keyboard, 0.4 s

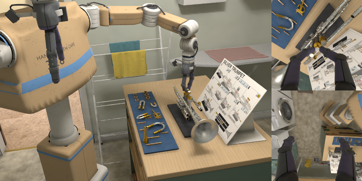R -199 215 596, 0 100 0, -17 0 99, 126, tips 0 -74 146, 0 74 147. L 228 600 1201, 0 100 0, 61 0 79, 9, tips 0 15 144, 0 -11 144. Base. Camera 784, -3 44 90, 100 6 0

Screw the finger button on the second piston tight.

L> e45 x9 thumb 0 -1 0 index 0 2 -1
